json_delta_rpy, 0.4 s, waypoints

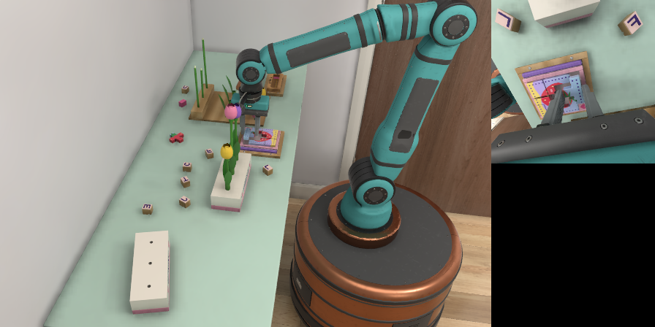R 435 188 54, 0 0 -100, 96 29 0, 33. Base. Camera -112 1329 949, 34 -70 -63, -90 -45 0

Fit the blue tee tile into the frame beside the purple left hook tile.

{"arm": {"position": {"x": 0.6, "y": 1.9, "z": -15.5}, "grip": 0.27}, "base": {"forward": -0.2, "left": 0.0, "turn_left": 0.0}}
